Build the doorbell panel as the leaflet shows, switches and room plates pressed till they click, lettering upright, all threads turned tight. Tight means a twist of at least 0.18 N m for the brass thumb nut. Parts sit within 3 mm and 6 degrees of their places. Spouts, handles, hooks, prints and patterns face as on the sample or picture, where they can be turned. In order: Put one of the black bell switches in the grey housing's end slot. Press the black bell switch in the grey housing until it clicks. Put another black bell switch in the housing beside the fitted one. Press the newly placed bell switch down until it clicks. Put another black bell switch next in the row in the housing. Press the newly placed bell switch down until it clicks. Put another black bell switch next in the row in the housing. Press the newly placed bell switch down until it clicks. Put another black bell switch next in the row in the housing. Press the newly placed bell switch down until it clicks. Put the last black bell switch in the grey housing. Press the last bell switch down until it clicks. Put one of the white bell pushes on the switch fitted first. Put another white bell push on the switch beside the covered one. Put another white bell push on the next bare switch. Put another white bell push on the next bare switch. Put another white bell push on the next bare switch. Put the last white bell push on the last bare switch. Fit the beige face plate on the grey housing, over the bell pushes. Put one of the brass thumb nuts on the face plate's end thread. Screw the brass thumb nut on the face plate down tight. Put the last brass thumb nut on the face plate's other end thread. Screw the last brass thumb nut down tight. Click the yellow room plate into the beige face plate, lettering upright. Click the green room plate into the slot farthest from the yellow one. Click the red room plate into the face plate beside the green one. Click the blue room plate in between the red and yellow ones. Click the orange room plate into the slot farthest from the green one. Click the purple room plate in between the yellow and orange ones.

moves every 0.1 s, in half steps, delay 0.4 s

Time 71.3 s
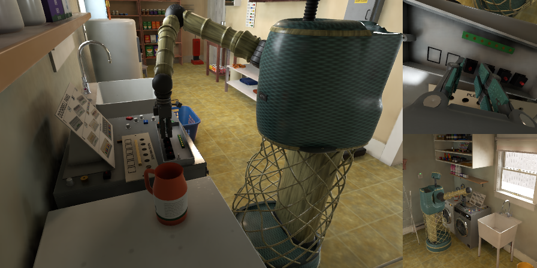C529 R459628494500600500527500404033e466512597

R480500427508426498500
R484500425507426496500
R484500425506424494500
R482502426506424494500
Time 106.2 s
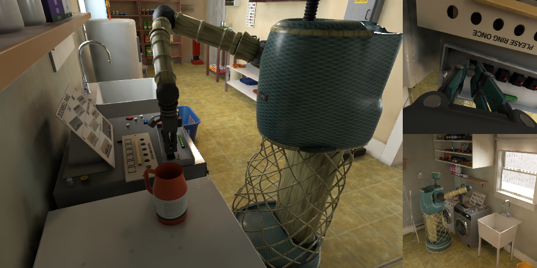C529 R468630461500600500474500596015e455515564

hold
R500500500500500500514
R500496500
R500482500
R497468503
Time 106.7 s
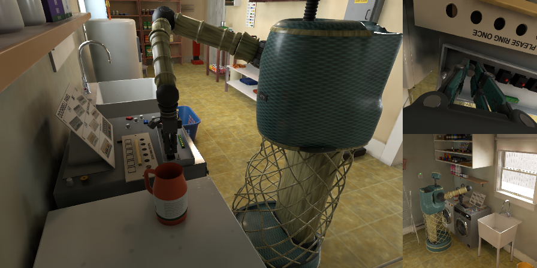C529 R468630461499600500474500597015e455515564

R476462525500506500500
R453466549500512500500
R434480570499518498500
R426494581501524497500
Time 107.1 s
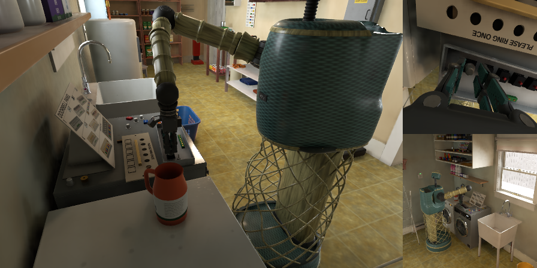C529 R468628461499600500474500596029e455514565

R422500582502528499500
R422500582501532502500
R422500584501536502500
R423500586503536501500
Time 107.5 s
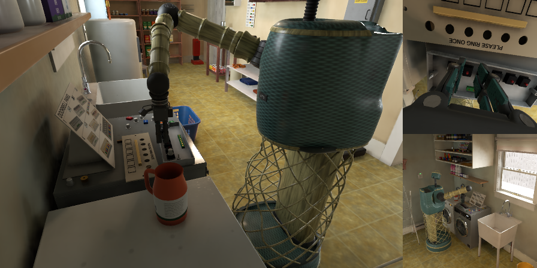C529 R455622475500600500487501599029e460512582

R422500582503536501500
R422498584501538502500e523520558
R422498584500538500500e525518557
R424500582500534500500e520514542
